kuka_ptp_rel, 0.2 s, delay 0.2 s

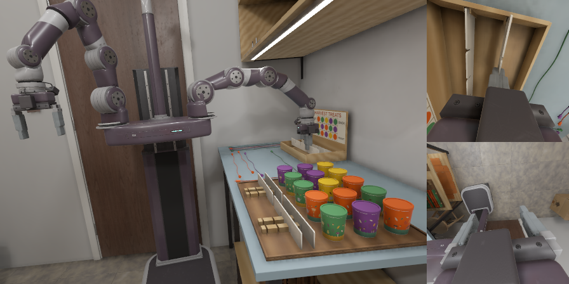R joints 35 0 8 130 0 42 -35, 274 -339 282, 0 0 -100, 0 -100 0, 94. L joints 96 71 9 50 5 52 -106, 16 730 54, 7 -1 -100, -11 -99 0, 2. Torso joints 750. Base. Camera 1031 80 347, -97 15 -20, 17 98 -8

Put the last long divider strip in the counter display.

R: PTP_REL {A1 -0.17, A2 -0.12, A3 -0.02, A4 0.10, A5 -0.05, A6 0.02, A7 0.21}
L: PTP_REL {A1 0.03, A2 1.19, A3 -0.25, A4 -0.96, A5 -0.01, A6 0.05, A7 -0.02}
L: GRIP(0.2)
